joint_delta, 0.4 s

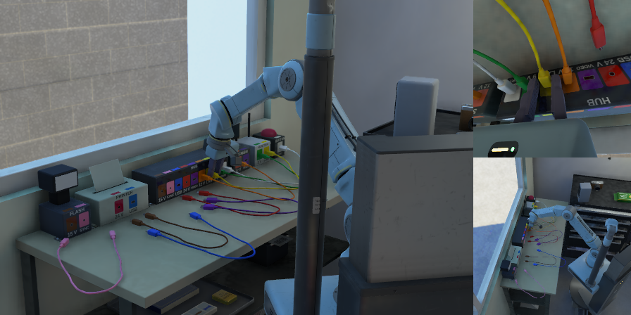R joints -14 46 15 76 -22 52 -26, 663 267 48, 19 17 -97, -65 76 1, 21. Torso joints 403. Base. Camera -1134 526 651, 94 -17 -29, -18 -98 1

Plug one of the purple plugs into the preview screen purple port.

R499505499501501493503500 B500500500
